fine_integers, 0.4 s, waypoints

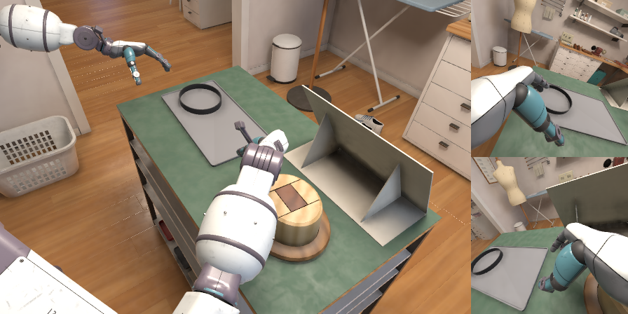R 713 -240 122, 15 73 -67, 98 -21 -2, 52, tips 21 9 153, 21 108 155, 9 54 92. L 714 290 151, 10 -76 -64, -99 -13 0, 119, tips 21 13 152, 30 -128 154, 5 -130 155. Base. Camera 162 -718 779, 50 51 -70, 71 -70 0
71270,-24017,12238,-19344,-15478,-8414,5169,2149,890,15321,2135,10754,15477,860,5443,9153,71391,28963,15059,18213,-15984,8514,11900,2103,1325,15191,3010,-12845,15382,547,-13034,15480,0,0,0

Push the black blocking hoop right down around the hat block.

74755,-14218,10527,-19305,-15486,-8478,7679,2143,-966,15328,2131,12474,15484,861,5425,9282,78648,29798,10814,18122,-16673,7968,11900,2108,1393,15240,3004,-12939,15350,554,-13071,15475,-45,54,-2
